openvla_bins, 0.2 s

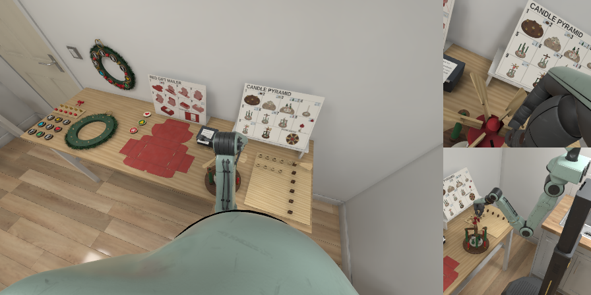R 37 23 784, -10 56 82, 51 -68 52, 0, tips 20 46 148, 23 64 150, 8 54 76, -13 51 67. Base. Camera 936, 0 -60 -80

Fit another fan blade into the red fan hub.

128 130 131 128 127 127 0 128 128 128 128 128 128 128 128 128 128 128 128 128 128 128
